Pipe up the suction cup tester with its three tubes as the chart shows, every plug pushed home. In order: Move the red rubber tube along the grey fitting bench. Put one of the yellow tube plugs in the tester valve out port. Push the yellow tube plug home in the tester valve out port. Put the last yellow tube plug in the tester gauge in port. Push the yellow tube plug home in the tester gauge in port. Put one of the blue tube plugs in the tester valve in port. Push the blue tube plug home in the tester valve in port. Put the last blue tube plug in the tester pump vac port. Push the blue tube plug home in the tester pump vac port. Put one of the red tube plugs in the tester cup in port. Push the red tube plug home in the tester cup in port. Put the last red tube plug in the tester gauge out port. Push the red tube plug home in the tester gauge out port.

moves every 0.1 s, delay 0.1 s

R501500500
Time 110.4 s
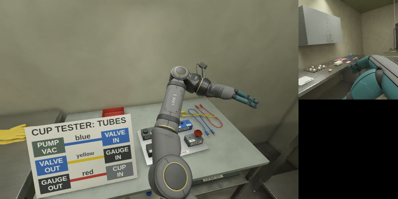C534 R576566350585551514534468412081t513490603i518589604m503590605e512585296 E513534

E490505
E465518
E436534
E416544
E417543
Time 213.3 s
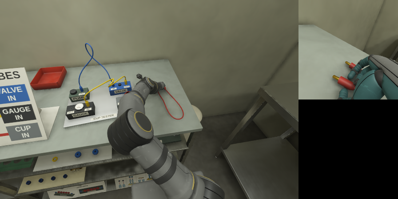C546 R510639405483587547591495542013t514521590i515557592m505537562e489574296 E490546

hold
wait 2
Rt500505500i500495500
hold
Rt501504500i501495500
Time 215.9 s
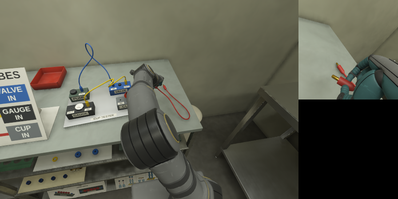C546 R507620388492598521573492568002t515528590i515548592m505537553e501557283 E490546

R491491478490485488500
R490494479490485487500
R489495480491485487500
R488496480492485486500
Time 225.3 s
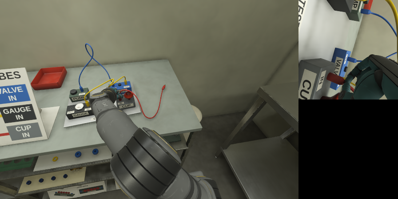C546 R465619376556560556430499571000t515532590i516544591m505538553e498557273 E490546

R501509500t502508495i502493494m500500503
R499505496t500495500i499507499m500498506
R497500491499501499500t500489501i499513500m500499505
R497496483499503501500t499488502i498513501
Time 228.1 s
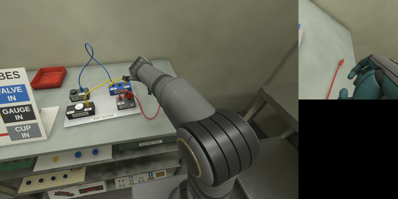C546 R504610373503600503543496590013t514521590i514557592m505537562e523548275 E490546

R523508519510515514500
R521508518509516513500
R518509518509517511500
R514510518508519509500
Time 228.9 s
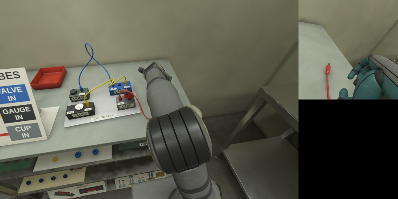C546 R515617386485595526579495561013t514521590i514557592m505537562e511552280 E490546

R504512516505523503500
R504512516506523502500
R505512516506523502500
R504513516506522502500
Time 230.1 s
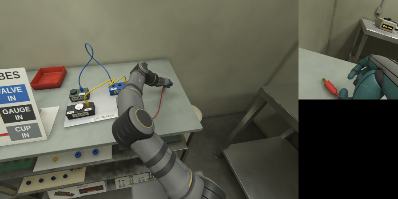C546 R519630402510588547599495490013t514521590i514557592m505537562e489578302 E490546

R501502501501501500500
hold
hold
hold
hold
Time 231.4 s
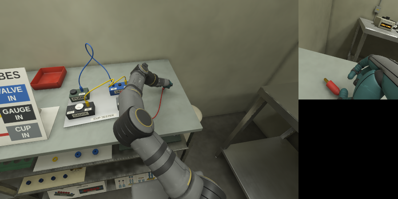C546 R520632404511587547599494488013t514521590i514557592m505537562e490581305 E490546

R504519512
R502514506
R501507502500500500500
hold
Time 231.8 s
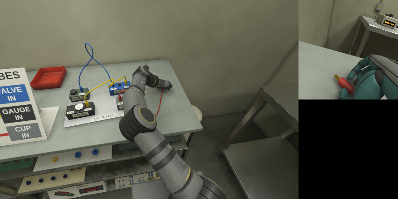C546 R521639409510588546599495487013t514521590i514557592m505537562e491587311 E490546

hold
hold
hold
Rt500502500i500497500
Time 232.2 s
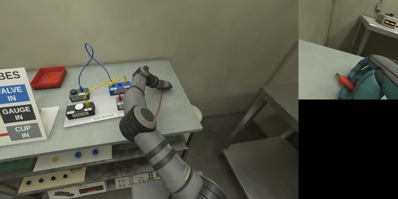C546 R521639409510588546599495487013t514521590i514557592m505537562e491587311 E490546

Rt501505500i501495500
Ri501495500
Rt500503500i500495500
Rt500502500i500495500
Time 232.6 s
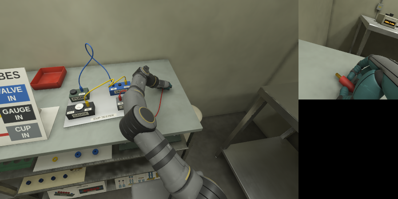C546 R521639409510588546599495487007t515525590i515553592m505537562e491587311 E490546

Rt500499500i500499500
Rt500504498i501494497m500500499
Rt501511494i502489493m500500497
R501499500t502516491i504485490
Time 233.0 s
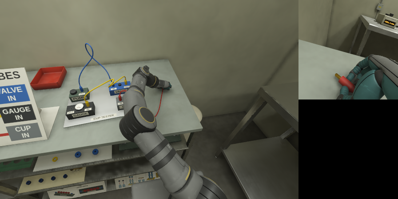C546 R521639409510588546599495487005t515526590i515550592m505537562e491587311 E490546

R500494499t502515492i503487491m500500497
R499487497499499500500t502516493i503484491m500500497
R495477493498495500500
R491469489497492500500m500500497
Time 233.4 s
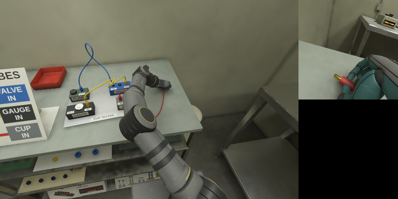C546 R521638408510588546599495487002t514528589i515549591m505537558e492586310 E490546

R485463482496487500500t503516492i503484490
R480460476495483500500
R477459471493480500500i503485489m500500498
R475460469492479499500
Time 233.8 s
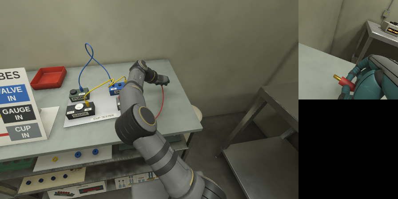C546 R516626403504590543600495502002t514528590i515548592m506537555e491576302 E490546

R475464467491479499500
R476467466491479498500m500501499
R478472464489481497500
R479477463487482495500
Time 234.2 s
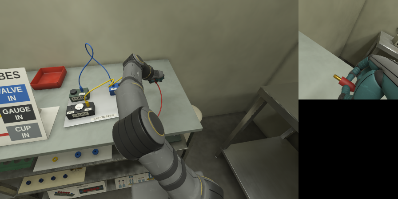C546 R506613391495594534596495528002t514528590i515548591m506537553e496563288 E490546

R480482461486483493500
R481484460485484492500
R482485459485484491500
R482486459486485490500
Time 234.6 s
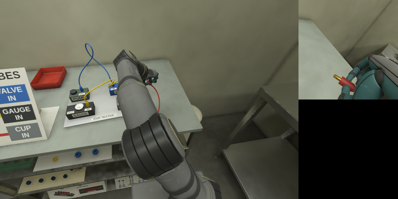C546 R499606377497598518587494549002t514528590i515548591m506538553e502556279 E490546

R482486459486484490500
R482487459487485489500
R482487460487484489500
R481488461488484488500
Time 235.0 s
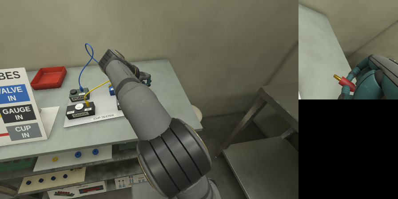C546 R493601362507600502575493566002t514528590i515548591m506538553e509552273 E490546

R480491466489483488500
R479494472491483488500
R478499480493482489500
R477503486494481490500
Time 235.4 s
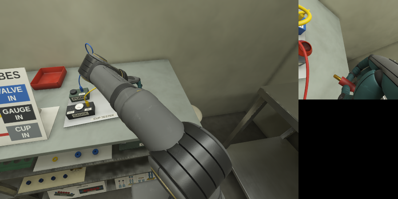C546 R486597349523597492559493580002t514528590i515548591m506538553e513550270 E490546

R476506491495480491500t504516492
R475506493495479491500e489504493
R475506493496479491500
R475507493497479491500
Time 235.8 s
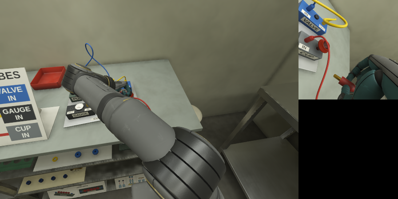C546 R477599344538592494534493594002t514528590i515548591m506538553e509551267 E490546

R476507493498480491500
R476507493499479490500
R476507493500479490500
R475507493500479490500
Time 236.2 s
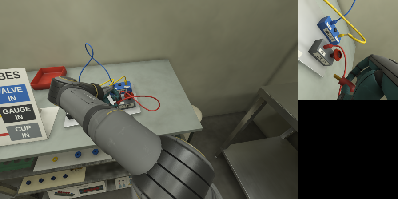C546 R469601342548588501512492599002t514528590i515548591m506538553e507552266 E490546

R475507493501479490500
R476507493501479491500
R476507493502479491500
R476507494502480491500
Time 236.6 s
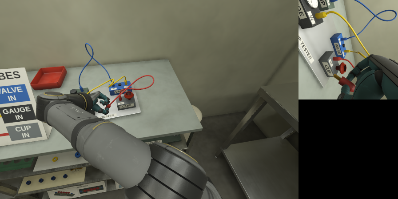C546 R460603339557581516485492598002t514528590i515548591m506538553e505553264 E490546

R473507497503479491500
R471507501504479492500
R467508508505479493500
R463509515505479493500
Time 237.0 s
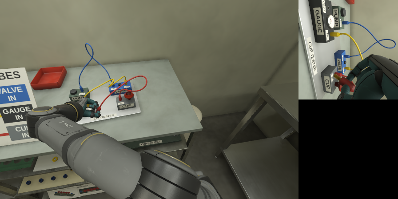C546 R449606339559572536456491590002t514528590i515548591m506538553e501555262 E490546

R459509521505478494500
R457509525505478494500
R456509526506478495500
R456510527506478496500
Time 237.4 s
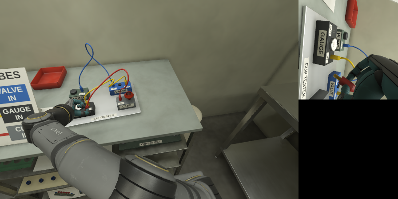C546 R437609345554566552437491577002t514528590i515548591m506538553e495559262 E490546

R456511527506478497500
R458511527506479497500
R462512525506481498500
R468513522505485498500
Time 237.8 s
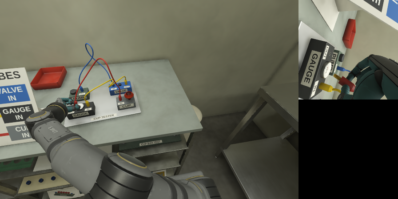C546 R419613356540558571417490555002t515528590i515548591m506538553e485568267 E490546

R477512517503489500500
R485510513502493500500
R493506507
hold
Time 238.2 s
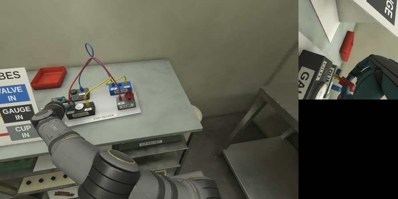C546 R410617361531554578410489543002t515528590i515548591m506538553e482572271 E490546

R500500501
hold
hold
R501501500501500496500
R500502500501500492500t504516492
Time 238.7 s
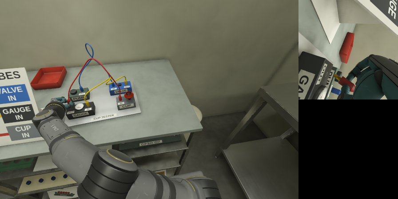C546 R410617362531554578410489543002t515528590i515548591m506538553e481573271 E490546

R499505499502500487500
R499506499502500485500
R499508499502500487500
R500506499502500492500
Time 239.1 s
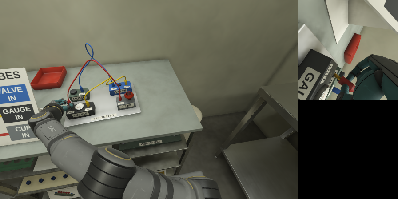C546 R409619361538547580409502542002t516528590i515548591m506538553e480575272 E490546

R500505499501500496500
R500503498
R500503499
R500504499
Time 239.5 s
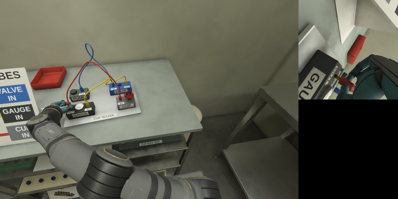C546 R409621361541544580410506543002t516528590i515548591m506538553e479577273 E490546

R500506500
R500507500
R501507500
R501507500
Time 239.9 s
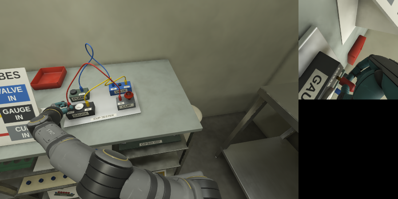C546 R409622361541544580410506543002t515528590i515548591m506538553e478577273 E490546

hold
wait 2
R501501500t502508496i502491495
R501498500498500501500t501500500i500499500
R502496501496500502500t500499500i500501500
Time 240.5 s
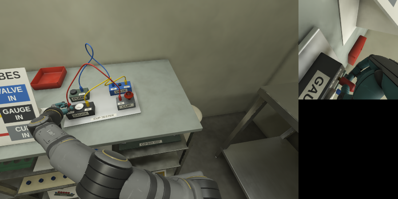C546 R409622361541544580410506543003t515528589i515549591m506538553e478577273 E490546

R502495501494501504500t500498500i499501500
R501490501490501508500t500498500i500502500
R500486501486501511500t500497500i500502499
R500484502483501513500i500502499
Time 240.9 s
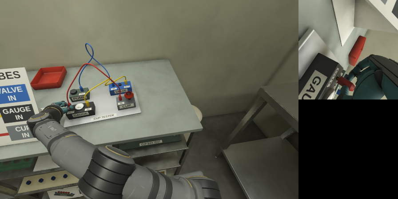C546 R409621360538553575410504543007t515525590i515551592m506538553e481574276 E490546

R501485502483500512500t500499500i500502500m500500501
R501489501488500508500t500501500i500502500m500499504
Rm500498506
R500498500498500501500t500501501m500499506
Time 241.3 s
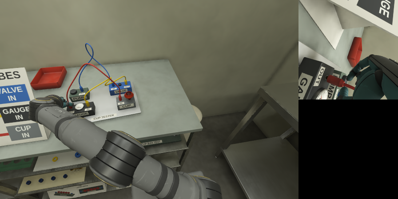C546 R409617360531569565410500543009t515524590i515553591m506537554e485570280 E490546

Rm500500505
hold
Rt500502500i500498500m500500502
R502499501t500505500i500495500
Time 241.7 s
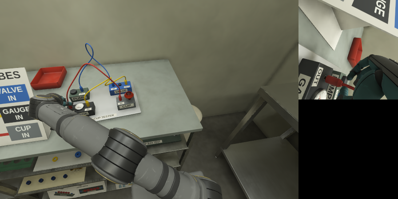C546 R409617360531571564410501543008t515525591i515554591m506536561e485570281 E490546

R502499502
Ri501495500
Ri501495500
Rt500502500i501495500
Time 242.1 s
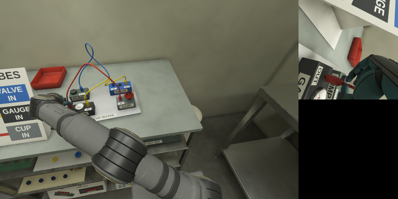C546 R409616361531571564410500543001t515529591i515549591m506536562e485570281 E490546

Rt500503500i500495500
Rt500504500i500495500
Rt500504500i501495499
Rt500506499i500499499
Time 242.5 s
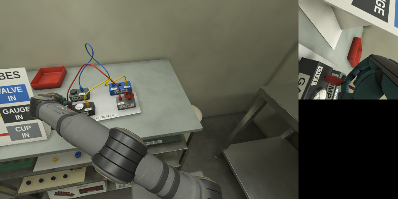C546 R409616361530571564410500543000t515531592i516544593m506536562e485570281 E490546

Rt501510494i502491494m500500499
R501503501t502517488i503483487m500500498
R501505501t504523482i506478481m500500497
R501507501m500500497
R501508500i505479482m500500497
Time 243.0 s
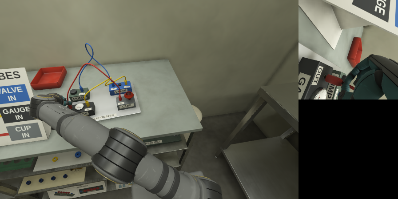C546 R409617361530571564410500543000t515532591i516544592m506536560e485570281 E490546

R500509500m500500497
R500511501t503522483
R500513502m500500497
R500515502
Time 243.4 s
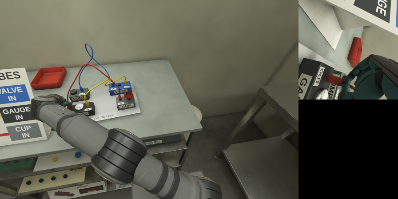C546 R408617361530571564410500543000t515532591i516544592m506536557e485570281 E490546

R501516502m500500498
R501514503m500501498
R501515502
Ri505479483
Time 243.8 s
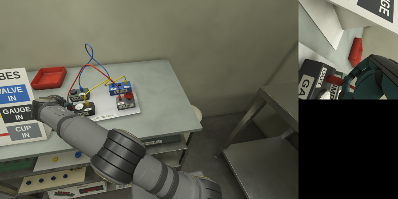C546 R408619361530571564409499542000t515532590i516544592m506537554e484571281 E490546

Rt503522484
hold
Rm500501500
R501514502t503521485i505479484
R500511500t502513493i503488491m500500502
R499507498t499496500i499507499m500500505
R497499494t498481501i497521501m500498507
